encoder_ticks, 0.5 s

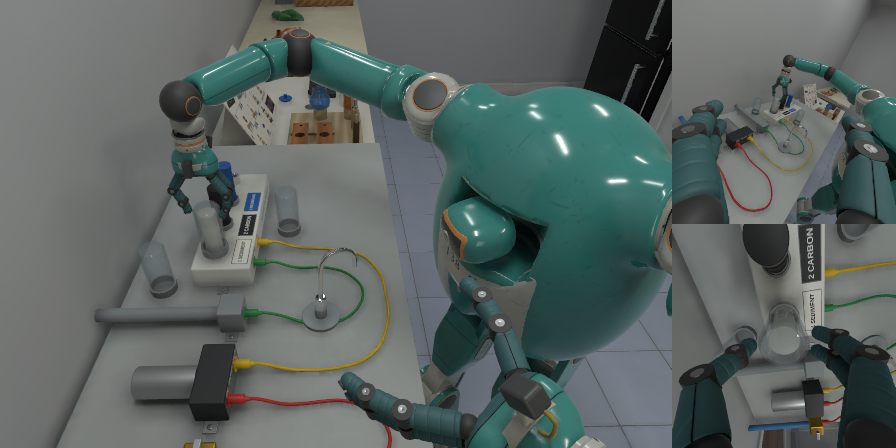R joints 66 93 -53 95 98 -88 -121, 437 -468 982, 1 0 -100, -77 64 -1, 60, tips 0 -39 145, 12 38 147, -12 38 146. L joints 46 43 10 104 -58 79 -113, 437 149 1203, 2 -100 -7, -97 -4 25, 126, tips 0 75 145, 12 -74 147, -12 -74 147. Torso joints 472. Base. Camera 647 328 1554, -44 -65 -63, -82 57 -2
2794,3107,1447,3129,3163,1050,673,60,0,-39,145,12,38,147,-12,38,146,2576,2540,2157,3229,1390,2952,758,126,0,75,145,12,-74,147,-12,-74,147,472,0,0,2048

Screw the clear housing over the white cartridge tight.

2779,3104,1469,3129,3159,1042,324,49,0,-35,145,12,31,147,-12,31,146,2577,2541,2158,3230,1390,2952,758,126,0,75,145,12,-74,147,-12,-74,147,473,0,0,2048
